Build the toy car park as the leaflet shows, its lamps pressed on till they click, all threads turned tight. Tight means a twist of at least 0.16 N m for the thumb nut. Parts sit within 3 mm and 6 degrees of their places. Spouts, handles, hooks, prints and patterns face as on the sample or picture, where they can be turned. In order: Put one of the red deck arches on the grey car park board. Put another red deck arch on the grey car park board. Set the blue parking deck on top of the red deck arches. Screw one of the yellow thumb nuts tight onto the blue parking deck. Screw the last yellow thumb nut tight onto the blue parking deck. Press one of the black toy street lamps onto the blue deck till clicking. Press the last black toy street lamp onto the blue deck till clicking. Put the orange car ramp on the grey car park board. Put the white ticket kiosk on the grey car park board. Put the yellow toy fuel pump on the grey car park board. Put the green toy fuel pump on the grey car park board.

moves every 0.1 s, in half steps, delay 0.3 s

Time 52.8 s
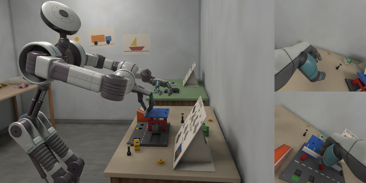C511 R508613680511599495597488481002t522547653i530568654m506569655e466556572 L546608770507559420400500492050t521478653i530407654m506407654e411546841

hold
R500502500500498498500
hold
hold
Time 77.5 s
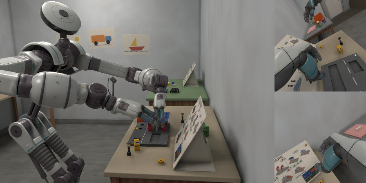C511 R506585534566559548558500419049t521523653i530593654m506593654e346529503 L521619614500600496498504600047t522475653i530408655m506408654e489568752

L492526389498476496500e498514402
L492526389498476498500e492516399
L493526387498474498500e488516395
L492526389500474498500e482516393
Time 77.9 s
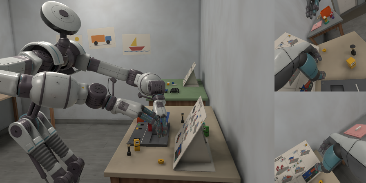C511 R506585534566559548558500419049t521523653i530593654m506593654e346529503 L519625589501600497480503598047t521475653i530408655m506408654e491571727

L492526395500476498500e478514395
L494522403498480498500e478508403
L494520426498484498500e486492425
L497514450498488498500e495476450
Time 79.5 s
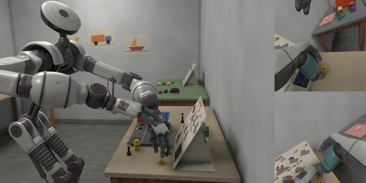C511 R506585534566559548558500419049t521523653i530593654m506593654e346528503 L517634555503600497455504589047t522475653i530408655m506408654e485571693

L500530500t500489500i500506500m500511500
L500518500t500497500i500506500m500505500
Lt500502500i500501500m500505500
Lt501490497i500510497m500503498
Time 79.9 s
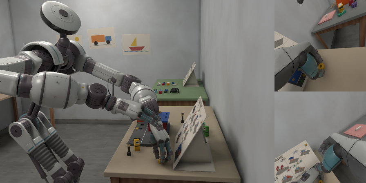C511 R506585534566559548558500419049t521523653i530593654m506593654e346528503 L518642555503600497454504589028t522466653i530419655m506417655e483575692

Lt503476492i499517494m500507496
Lt503474492m500506497
Lt502477493
Li500516495
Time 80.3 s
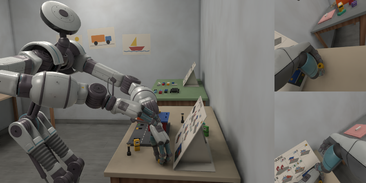C511 R506585534566559548558500419049t521523653i530593654m506593654e346528503 L518643555503600497454504589021t521464653i530422654m506423654e483576692

hold
L500498502t502480493i500515495
L500484508500498500500
L501468518500494500500t502481495i499514496e515484523
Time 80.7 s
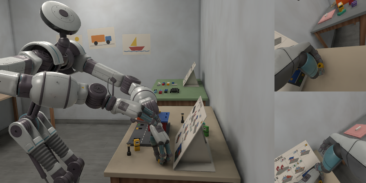C511 R506585534566559548558500419049t521523653i530593654m506593654e346528503 L518643555503600497454504589019t521462652i530422654m505424653e483576692

L503456548500486500500t502482495e523484551
L503456578500476502500t502481494i499515495e525492580
L504460600500470502500t502478493i499517494e521500595
L504462608500466502500t503476492i499519494m501507498e516502597
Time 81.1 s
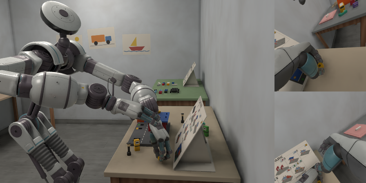C511 R506585534566558548558501419049t521523653i530593654m506593654e346528503 L518639557503600497451505587019t522462652i530422655m505423653e484575694

L506464611500466502500t503475492e511502595
L504470610502466502500e507502593
L504470610502464500500t502477493i499518494e503498588
L504472612502464502500t502479493i499517494e499498584
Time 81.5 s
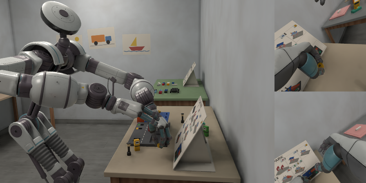C511 R506585534566558548559500419049t521523653i530593654m506593654e346529503 L518630578504600496434505575019t522462653i530422655m506424654e488574712

L504472612502464502500t502480494i499516495m500506498e497498582
L506472613502466502500t501481494i499515495m500505498e495496580
L504472612502466500500t501482495e493496578
L506468613502464502500t501483495i500514495e492492576
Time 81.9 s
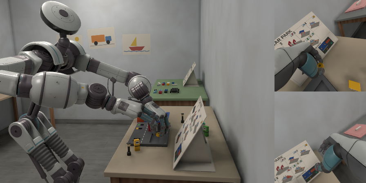C511 R506585534566558548559500419049t521523653i530593654m506593654e346528503 L519623603504600496416505554019t522462653i530422655m506424654e489575735

L504472612502464502500m501504498e488492573
L506470611502466502500i499513496m501504499e486490571
L504476608502466502500i499513496e484490569
L504480606502466502500e484492565
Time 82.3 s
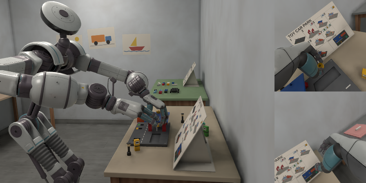C511 R506585534566558548559500419049t521523653i530593654m506593654e346529503 L520617626504600497405505531019t522463653i531422655m505424654e487574752

L504486600502468500500e482494561
L503496592502472500500e479500555
L502508566502478500500e482502539
L502518540502486502500
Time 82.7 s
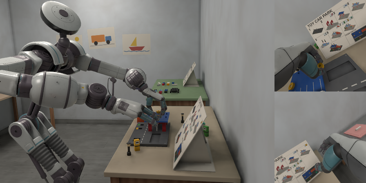C511 R506585534566559548558500419049t521523653i530593654m506593654e346528503 L521613645505600497401505511020t522463653i530422655m506424654e484572763

L501518516
hold
Lt502484495i499513496
hold
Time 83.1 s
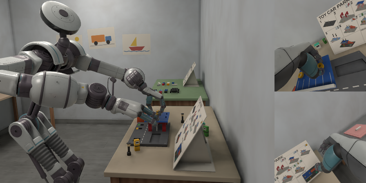C511 R506585534566559548558500419049t521523653i530593654m506593654e346528503 L521615657505600498400505498019t522462653i530422655m506423654e480573772

hold
L500502502504500498500
L500504502506500498500t501481495i499514496m500505498
L500506500
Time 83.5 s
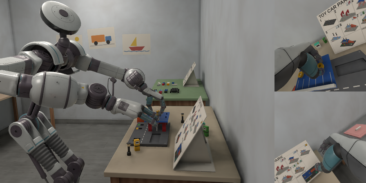C511 R506585534566559548558500419049t521523653i530593654m506593654e346528503 L521615657504600498400504498020t522463653i530422655m506424654e480573772

L500508500
L500510500500506500500
L500510502500514500500t501484495m501504498
L500506502500530500500t501485496i500513496
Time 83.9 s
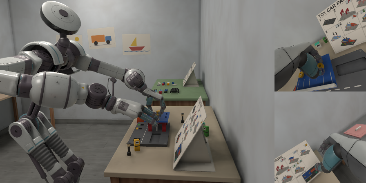C511 R506585534566559548558500419049t521523653i530593654m506593654e346528503 L521616657505600501400505498019t522462653i530422655m505424654e480573771

L500502502500546500500t501486496i500512496e487476549
L498502502500570502500m500503499
L498502502498588502500e475454579
L500500504498582502500t501485496
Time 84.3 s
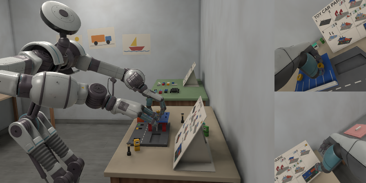C511 R506585534566558548558500419049t521523653i530593654m506593654e346528503 L521617657505600501401505513020t522463653i530422655m506424654e479573774

L500500502496562500500t501484495i499513496m501504498
L500500500498534500500t501483495
L500500500498514500500
L500500500t501482495i499514496
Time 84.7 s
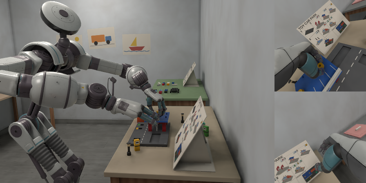C511 R506585534566559548558500419049t521523653i530593654m506593654e346529503 L521618658504600499421504562020t522463653i531422655m506424654e476565787

L500500500498500502500t501485496i499512496m500504499
Li499513496
hold
Li499512496
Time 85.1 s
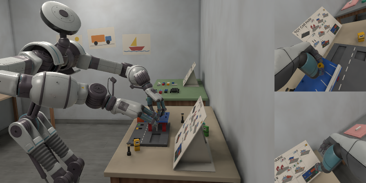C511 R506585534566559548558500419049t521523653i530593654m506593654e346529503 L521618658504600498428505569019t522462653i530422655m506423654e474563790

hold
hold
L498502500
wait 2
L498500500t501489497i499509497m500503499
Lt500496499i500503499m500501499
L504500498t500501500i501500500m500499500
L512500495i501500500
L516500495t500501500i500499500m500499500
L520502499m500498500
L528502504498500498500t499499499i499496500m500496500
